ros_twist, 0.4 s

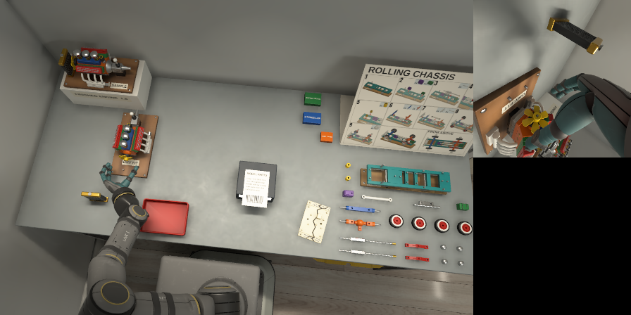R 424 359 72, 93 -5 -37, -2 99 -16, 80, tips 12 -7 104, 18 85 105, 4 86 105. Base. Camera 145 -33 1153, 31 3 -95, 11 -99 0

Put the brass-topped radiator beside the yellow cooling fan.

twist: {linear: {x: -0.053, y: 0.043, z: 0.030}, angular: {x: -0.25, y: 0.63, z: -0.13}}
gripper: {position: 0.079}
thumb: {thumb_x: 0.000, thumb_y: 0.000, thumb_z: 0.000}
index: {index_x: 0.000, index_y: 0.000, index_z: 0.000}
middle: {middle_x: 0.000, middle_y: 0.000, middle_z: 0.000}
cmd_vel: {linear: {x: 0.000, y: 0.000}, angular: {z: 0.000}}
